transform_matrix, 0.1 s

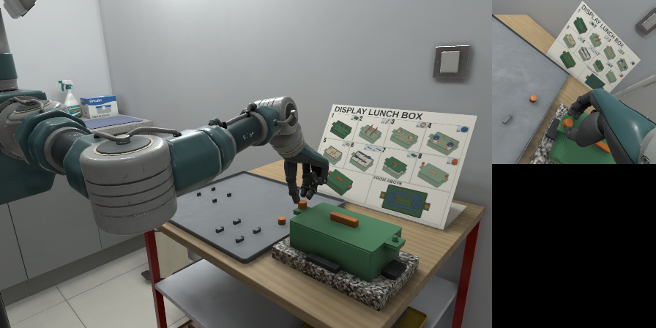R 444 -485 130, 1 1 -100, 99 -13 1, 20, tips 14 29 125, 23 65 126, 7 64 125, -10 41 65, -21 39 59. Base. Camera -190 -855 434, 73 61 -30, 63 -78 -4
matrix: 0.127 0.992 0.011 0.444 0.992 -0.127 0.008 -0.485 0.009 0.010 -1.000 0.130; gripper: 0.020; thumb: 0.014 0.029 0.125; index: 0.023 0.065 0.126; middle: 0.007 0.064 0.125; ring: -0.010 0.041 0.065; little: -0.021 0.039 0.059
base: 0.000 0.000 0.000

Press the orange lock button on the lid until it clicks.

gripper: 0.010; thumb: 0.015 0.035 0.125; index: 0.023 0.058 0.126; middle: 0.007 0.059 0.125
